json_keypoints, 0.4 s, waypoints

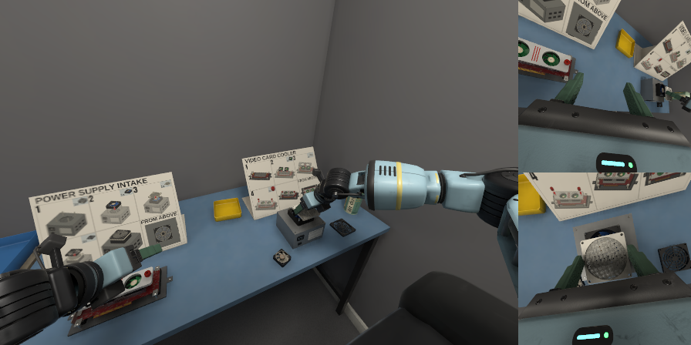R 527 -420 156, 53 0 -85, 0 -100 0, 79. L 465 112 233, 68 -37 -63, -8 -90 44, 73. Base. Camera 119 -37 603, 80 -36 -48, -40 -91 0
{"right": {"points": [463.5, -419.7, 257.8, 526.7, -370.2, 155.8, 527.1, -469.1, 156.0]}, "left": {"points": [383.4, 156.4, 309.1, 461.1, 70.2, 253.6, 468.6, 153.6, 212.7]}, "base": [0.0, 0.0, 0.000]}

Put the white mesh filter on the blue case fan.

{"right": {"points": [479.6, -420.1, 254.1, 542.8, -375.4, 152.1, 543.2, -464.7, 152.3]}, "left": {"points": [383.4, 156.4, 309.1, 461.2, 70.2, 253.5, 468.6, 153.7, 212.6]}, "base": [0.1, -0.1, 0.000]}
